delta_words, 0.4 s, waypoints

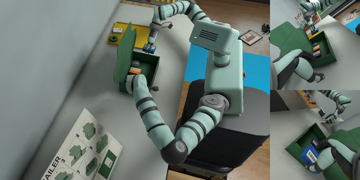R 90 899 970, -14 99 6, -37 1 -93, 40, tips 13 13 104, 18 65 105, 4 66 105. L 24 870 648, 9 100 1, 16 0 -99, 40, tips 13 -13 104, 17 -66 105, 3 -66 105. Base. Camera 1812, 1 80 60, 100 -1 0

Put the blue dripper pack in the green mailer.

R left 7 down 32 near 67 ccw 5 close 15t501520496i499487498m500493498 L near 1 tipaway 0 close 1t500500500i500500500m500500500 B500500500
